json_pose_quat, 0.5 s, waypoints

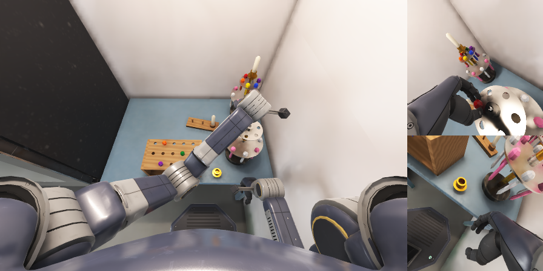R 213 -191 63, -42 1 -91, 91 0 -42, 41, tips 15 19 124, 24 75 126, 7 74 125, -10 40 66, -22 39 60. L 487 -170 273, 1 1 -100, -98 19 -1, 18, tips 15 -29 125, 24 -61 125, 6 -63 125, -10 -43 56, -22 -41 51. Base. Head 0 59. Camera 100 -2 786, 52 0 -86, 0 -100 0
{"right": {"position": [0.213, -0.191, 0.063], "rotation": [0.155, -0.692, -0.689, 0.150], "gripper": 0.041, "thumb": [0.015, 0.019, 0.124], "index": [0.024, 0.075, 0.126], "middle": [0.007, 0.074, 0.125], "ring": [-0.010, 0.040, 0.066], "little": [-0.022, 0.039, 0.060]}, "left": {"position": [0.487, -0.170, 0.273], "rotation": [0.008, -0.637, 0.771, 0.002], "gripper": 0.018, "thumb": [0.015, -0.029, 0.125], "index": [0.024, -0.061, 0.125], "middle": [0.006, -0.063, 0.125], "ring": [-0.010, -0.043, 0.056], "little": [-0.022, -0.041, 0.051]}, "base": [0.000, 0.000, 0.000], "head": [0.000, 1.028]}

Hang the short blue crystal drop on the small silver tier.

{"right": {"thumb": [0.015, 0.018, 0.124], "ring": [-0.010, 0.040, 0.065], "little": [-0.021, 0.039, 0.059]}, "left": {"position": [0.480, -0.159, 0.299], "rotation": [0.006, -0.625, 0.781, 0.001], "gripper": 0.029, "thumb": [0.015, -0.025, 0.125], "index": [0.024, -0.069, 0.125], "middle": [0.006, -0.069, 0.125], "ring": [-0.010, -0.040, 0.064], "little": [-0.022, -0.040, 0.057]}}
